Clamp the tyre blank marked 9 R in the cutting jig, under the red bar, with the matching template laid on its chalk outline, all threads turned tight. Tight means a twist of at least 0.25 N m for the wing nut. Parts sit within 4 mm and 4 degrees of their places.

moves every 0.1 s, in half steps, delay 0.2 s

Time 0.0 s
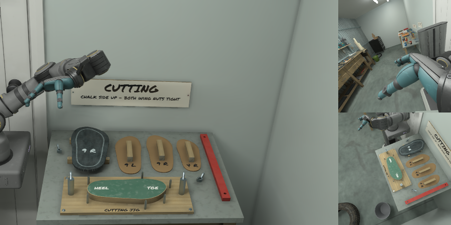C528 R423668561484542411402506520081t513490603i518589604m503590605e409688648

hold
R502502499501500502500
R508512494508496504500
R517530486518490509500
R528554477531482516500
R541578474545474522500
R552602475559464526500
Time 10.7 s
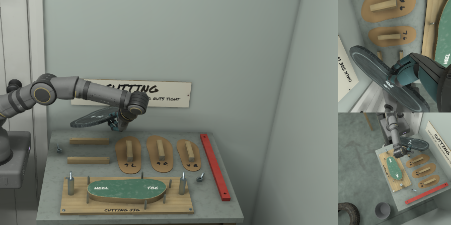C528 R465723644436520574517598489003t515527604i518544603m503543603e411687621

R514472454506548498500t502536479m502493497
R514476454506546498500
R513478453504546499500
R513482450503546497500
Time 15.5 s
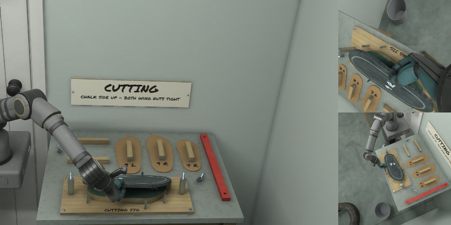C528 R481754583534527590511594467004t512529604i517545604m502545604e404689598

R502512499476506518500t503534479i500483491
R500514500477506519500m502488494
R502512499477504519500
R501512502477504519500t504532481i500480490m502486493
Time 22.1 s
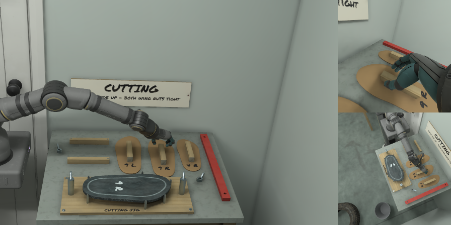C528 R514762669495587548599500510038t512514604i518564605m503564605e417697629

hold
R504500486
R507500471
R508510460
R508520460502502499500t500503500i500498500m500497500
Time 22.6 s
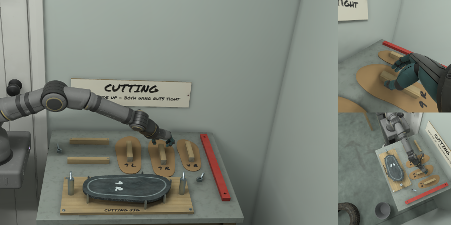C528 R514761668495587548599500510038t512514604i518564605m503564605e417697628

R507530471t500506500i500496500m500495500
R504534486i500496500
R502530496t500505500i500496500m500495500
R499522498t500504500i500496500m500495500
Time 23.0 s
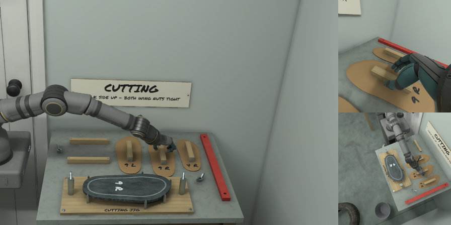C528 R516765661495587549600500510034t513516604i518563605m503562605e418699625

Rt500504500i500496500m500495500
Rt500504500i500496500m500495500
Rt500504500i500496500m500495500
Rt500499500i500496500m500500499
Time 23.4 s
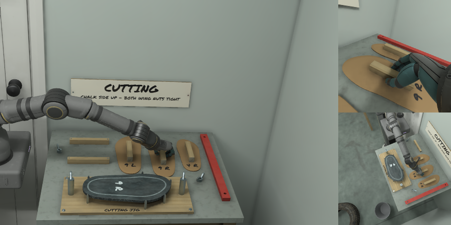C528 R516769661496587549600500510023t513522604i518558605m503556605e419702624

Ri500496500m500501500
R500500500t500504499i500499500m500498499
Rt501512497i500496499m500495499
Rt502518495i499493497m500493498
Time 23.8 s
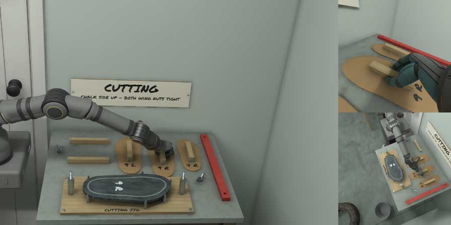C528 R516769661496587549600500510021t513521605i518554605m503555605e419702624

Rt502518495i499491497
hold
Rt501516495
R500498500
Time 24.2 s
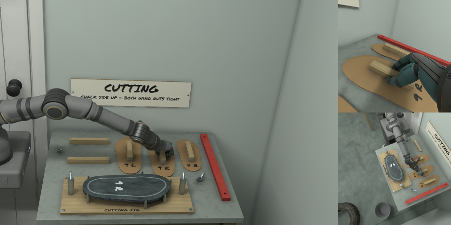C528 R516769661496587549600500510017t513524604i517554605m503554605e419702624

R500492500m500493498
R497484497
R494462487500506500500
R488442473500514500500
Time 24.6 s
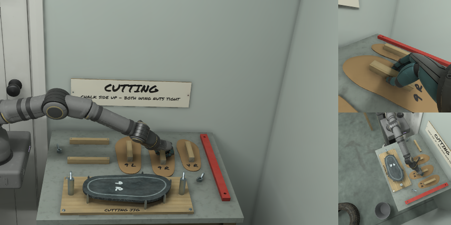C528 R516769661496587549600500510017t513524604i517554605m503554605e419702624

R477424454500528500500
R466420437500540500500
R460428424500552500500
R456442419498560501500
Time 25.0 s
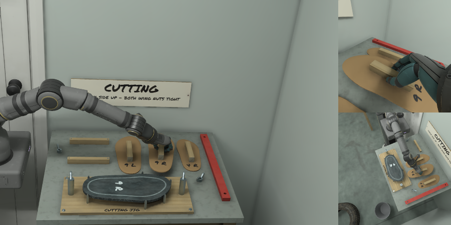C528 R514760657500587549600500502017t513524604i517554605m503554606e415693623

R456458419498564501500
R456468419498566501500
R456478419500566500500
R457482421500566500500
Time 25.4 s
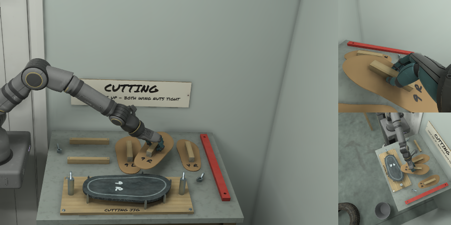C528 R506749641519587545592500462017t513524604i517554605m503554606e403676627

R457488421500566500500
R459492420500566500500
R458498418498566501500
R459502417497566500500
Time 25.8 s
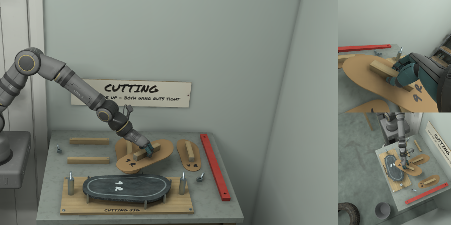C528 R499746626535587534569500428017t513524604i517554605m503554606e395671640

R456508414497566500500
R457516411497562500500
R459526417497552500500t500515495m501493497
R465534427497540500500
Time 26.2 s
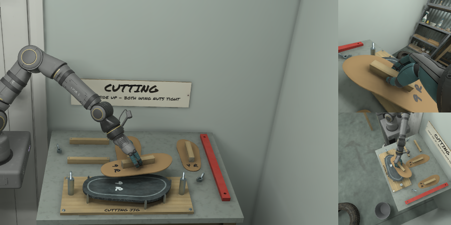C528 R492747612545587519539501408017t513524604i517554605m503554606e393676656

R475532448498524501500
R485524466498512501500
R492512484
R496504493500502500500
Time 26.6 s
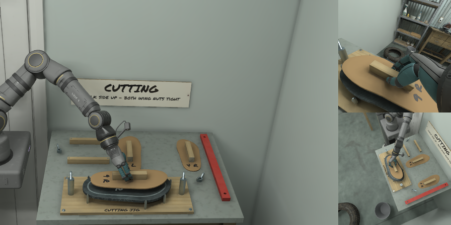C528 R485753597549587506512500401017t512524604i517554605m503554605e397683662

hold
hold
hold
hold
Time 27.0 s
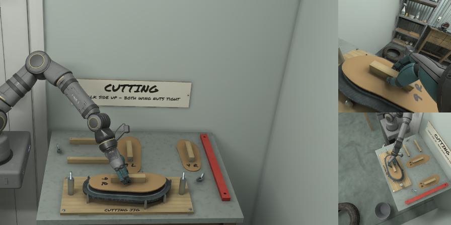C528 R484754596549587505510500401017t512524604i517554605m503554605e398684662

hold
R500502500
R500506500497500500500
R500512500
R500516500496500501500
R499514498
R500512500t500512497i500493498m500494498
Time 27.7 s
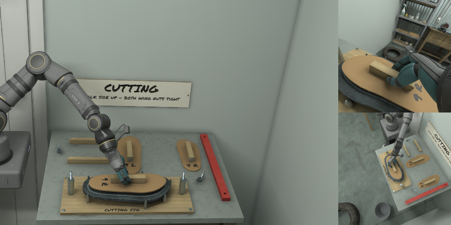C528 R484755596549587504510498401017t512524604i517554605m503554605e398685662

Rt500504499i500498499m500498499
Rt500499500i500501500m500501500
Rt500499500i500502500
Rt500498500i500502500m500502500
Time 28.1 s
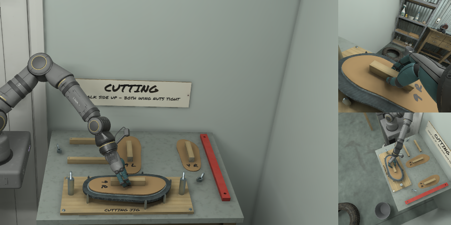C528 R484757596548588503510497401017t512524604i517554605m503554605e399686663

R499500498t500498500i500502500m500503500
Rt500495500i500505500m500507500
Rt500492500i500508500m500509500
Rt501494500
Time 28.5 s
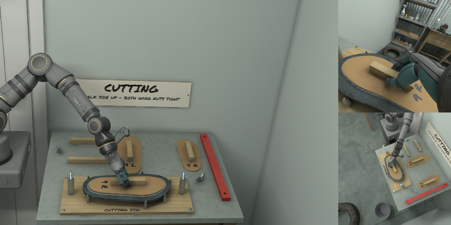C528 R484758596548588503510497401023t512521604i517557605m503557606e399686663

hold
Rm500501500
Rt500499500
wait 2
R502492499
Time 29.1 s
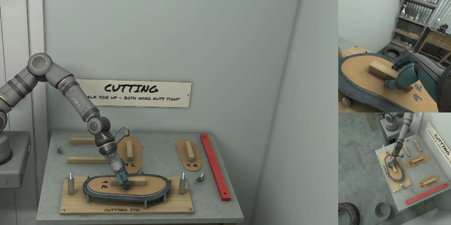C528 R484758596548588503510497401038t513514604i517564605m503565606e399686663

R502484499
R500466500
R499450498
R500434500
R500430500
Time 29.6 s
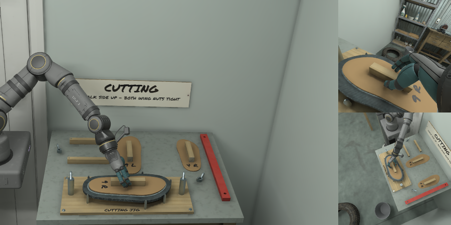C528 R484755596548588503510497401038t513514605i517564605m503565606e398685663

R500440500
R500456497
R500476497
hold
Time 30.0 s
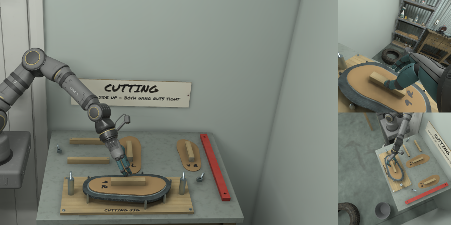C528 R484743596548588503510497401038t513514605i517564605m503565606e394681663

hold
R502500499
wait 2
B498497504
B495492511
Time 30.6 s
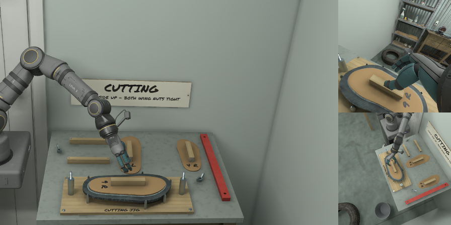C528 R484740596548588503510497401038t513514605i517564605m503565606e393680662

R499498498 B491486519
B487479526
B484473534
B481468542
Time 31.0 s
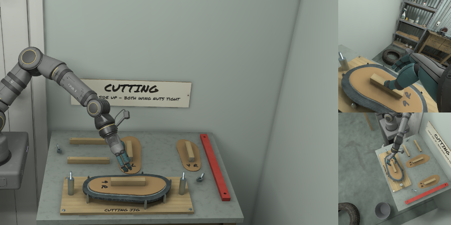C528 R484740597548588504513497401038t513514605i517564605m503565606e391680661

B478463549
B475457555
B473452561
B471448567
